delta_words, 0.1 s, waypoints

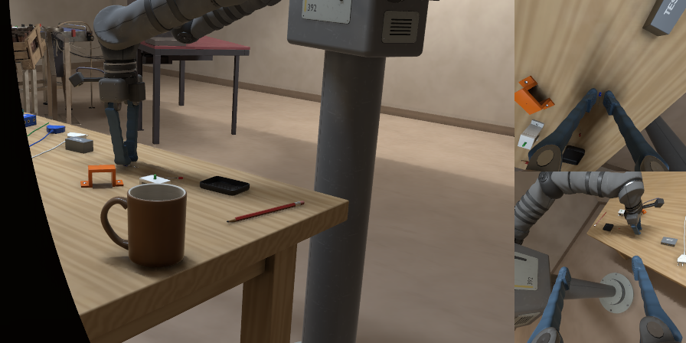R -207 30 1593, 42 60 -68, -89 43 -18, 124. L -249 348 1287, 6 100 -2, 31 0 95, 14. Camera 1169, 1 27 96, 100 -5 0

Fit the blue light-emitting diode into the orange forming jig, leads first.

L right 2 down 3 near 2 tipaway 1 ccw 1 tipleft 2 close 6
